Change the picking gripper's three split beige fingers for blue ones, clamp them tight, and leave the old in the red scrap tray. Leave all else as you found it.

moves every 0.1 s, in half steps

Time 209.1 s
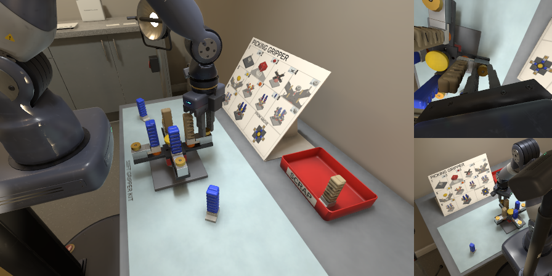C537 R494591376500600500558500581022e453459365

R497498497500390500500
R497498497500390500500
R497498497500392500500
R497498497500392500500
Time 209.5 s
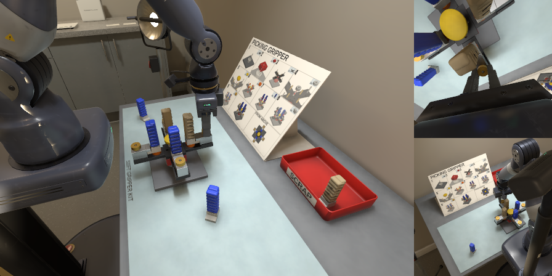C537 R494591376500600500480500598022e453459365

R497498497500392500500
R497498497500390500500
R497498497500390500500
R497498497499390498500
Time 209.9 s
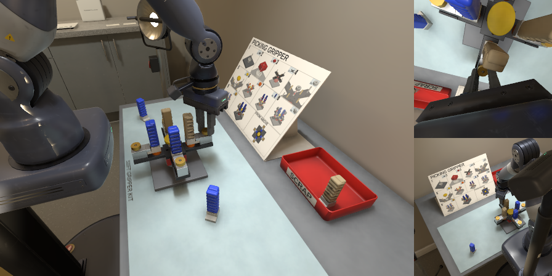C537 R494591376500600501421499561022e453459365

R497498497499390498500
R497498497499390498500
R498498496497392499500
R498498496497392499500
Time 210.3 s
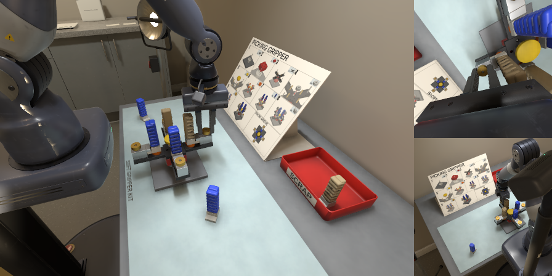C537 R494591376500600500404500473022e453459365

R498498496499390498500
R498498496499390498500
R498498496499390498500
R498498496499392498500
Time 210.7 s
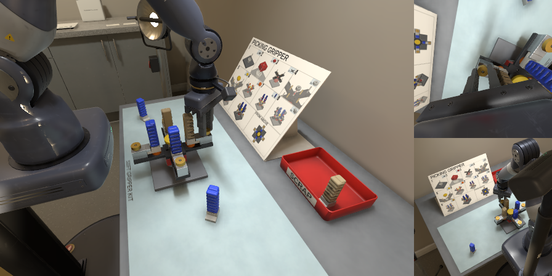C537 R494591376499600500455500411022e453459365

R498498496499390498500
R498498496499416498500
R498498496499460498500
hold
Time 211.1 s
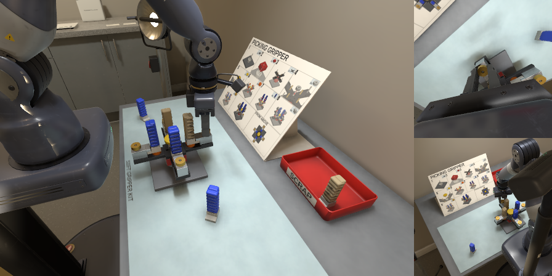C537 R494591376500600500502500400022e452459365

hold
R499498498500500500511
hold
hold
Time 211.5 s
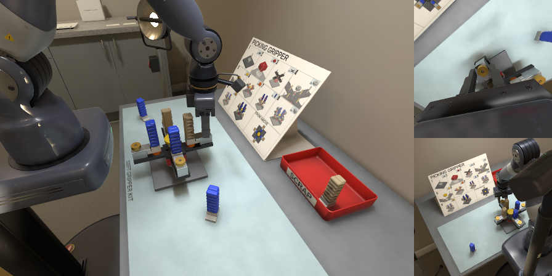C537 R494591376500600500502500400033e453459365

R499500498
R499500498500508500500
R499500498500546500500
R499498498502586499500
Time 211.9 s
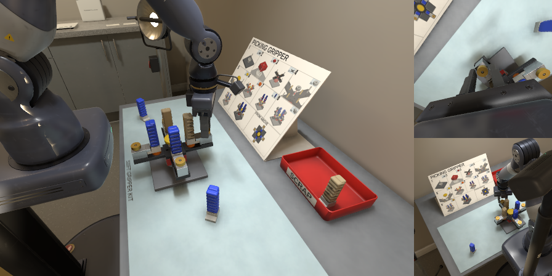C537 R494591376500600500478500402033e453459365

R497498499502606499500
R498500501500608500500
R500500500501610502500
R500500500501608502500
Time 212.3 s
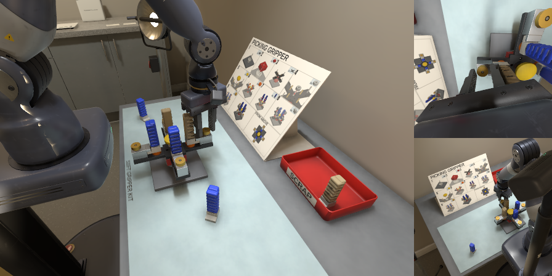C537 R494591376500600501414500449033e452459364

R499498498500610500500
R499498498500608500500
R499498498500608500500
R500500500501608502500
